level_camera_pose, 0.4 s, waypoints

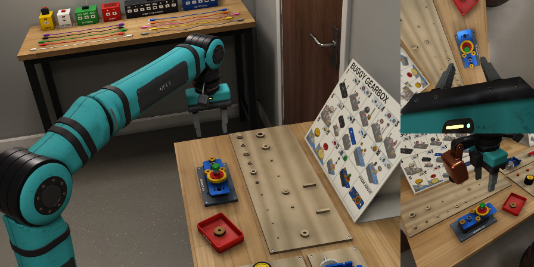R -42 707 1154, 0 100 0, -99 0 -12, 60. Camera 928, -5 53 85, 99 10 0
R490677539500600500401500488060

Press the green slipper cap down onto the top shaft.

done
